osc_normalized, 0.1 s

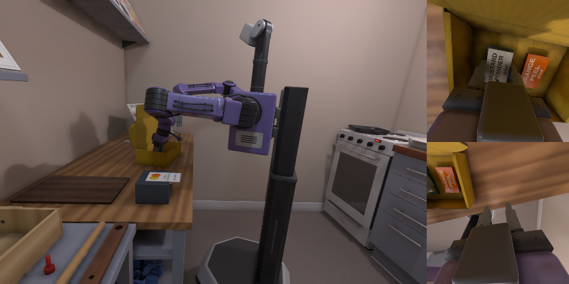R 529 -207 171, 0 0 -100, 30 -95 0, 34. L 526 59 35, 26 3 -97, 11 -99 0, 49. Base. Camera -33 971 377, 26 -94 -23, -96 -28 7

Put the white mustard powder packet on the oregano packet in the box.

[0.000, 0.000, 0.000, 0.000, 0.000, 0.000, 0.28, 0.000, -0.003, -0.005, 0.000, 0.000, 0.000, -0.45, 0.000, 0.000, 0.000]
